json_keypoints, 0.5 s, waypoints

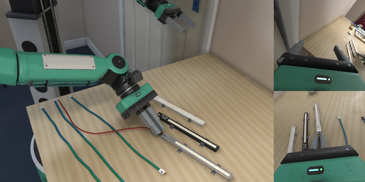R 435 -399 18, 70 -41 -58, -51 -86 -1, 9. L 478 47 128, 83 -41 -39, -35 -91 21, 110. Camera 479 -901 538, -16 77 -61, 98 20 0
{"right": {"points": [351.1, -350.7, 88.2, 442.7, -387.0, 18.3, 428.1, -411.9, 18.1]}, "left": {"points": [378.6, 96.3, 174.6, 454.8, -12.1, 141.9, 500.7, 106.4, 114.5]}}

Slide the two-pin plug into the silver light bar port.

{"right": {"points": [356.7, -353.5, 87.2, 446.7, -394.2, 18.3, 436.5, -411.6, 18.1]}, "left": {"points": [378.5, 96.2, 174.5, 454.8, -12.2, 141.8, 500.7, 106.3, 114.5]}}
